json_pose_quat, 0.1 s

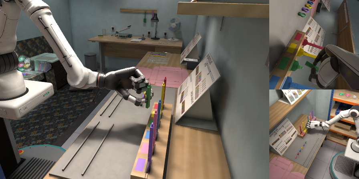R 790 -52 971, 88 -40 -27, 45 88 14, 2, tips 25 49 155, 26 81 157, 9 64 89, -14 61 79, -31 59 72. Base. Camera 864 -710 1315, -19 89 -42, 98 22 3
{"arm": {"position": [0.790, -0.052, 0.971], "rotation": [0.596, 0.227, 0.765, -0.083], "gripper": 0.002, "thumb": [0.025, 0.049, 0.155], "index": [0.026, 0.081, 0.157], "middle": [0.009, 0.064, 0.089], "ring": [-0.014, 0.061, 0.079], "little": [-0.031, 0.059, 0.072]}, "base": [0.000, 0.000, 0.000]}

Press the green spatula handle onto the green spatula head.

{"arm": {"position": [0.817, -0.062, 0.980], "rotation": [0.631, 0.144, 0.762, -0.010], "gripper": 0.000, "thumb": [0.026, 0.061, 0.149], "index": [0.028, 0.069, 0.150], "little": [-0.030, 0.059, 0.073]}}
